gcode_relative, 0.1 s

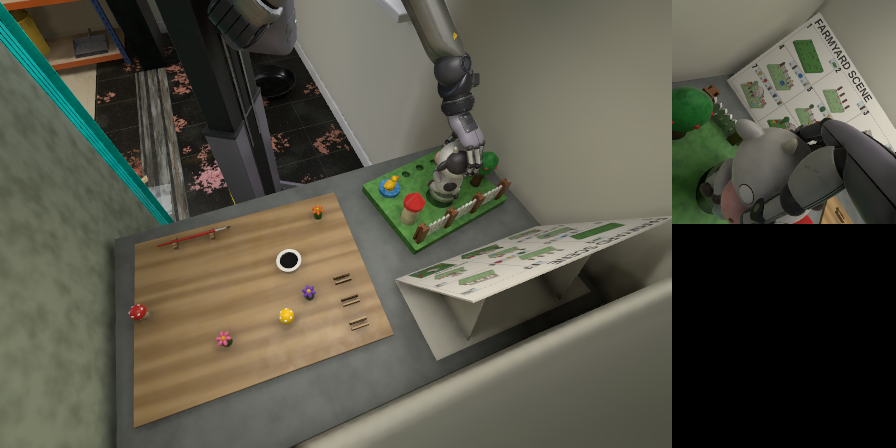R 581 -245 175, 1 1 -100, 66 -75 0, 81, tips 13 -10 103, 18 88 105, 4 82 105, -10 80 102. Base. Camera 387 -808 702, -9 53 -84, 98 19 1

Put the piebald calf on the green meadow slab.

G91 G1 X-2.6 Y1.8 Z-7.1 A-1.4 B-1.3 C-0.3 S67.2
